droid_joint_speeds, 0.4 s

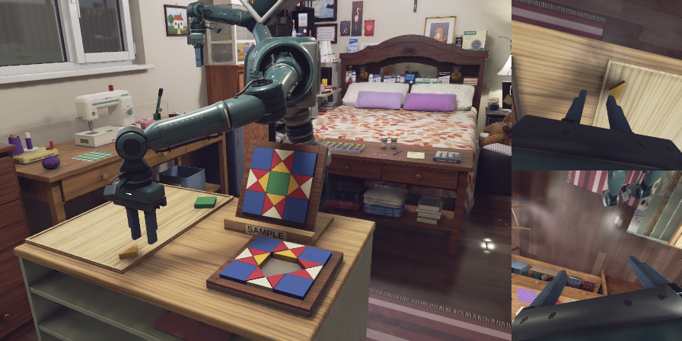R joints -8 122 32 111 -52 97 -145, 343 -330 380, 0 0 -100, 0 100 0, 110. L joints 55 78 -65 65 -92 79 44, 403 618 64, 0 0 -100, 85 -53 0, 37. Torso joints 458. Base. Camera 181 1415 461, -3 -95 -31, -100 4 -3

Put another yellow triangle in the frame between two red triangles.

[0.00, 0.00, 0.00, 0.00, 0.00, 0.00, 0.00, 0.00, 0.05, -0.29, 0.00, -0.26, -0.12, 0.00, -0.01, 0.66, 0.000, 0.000, 0.000, 0.000]
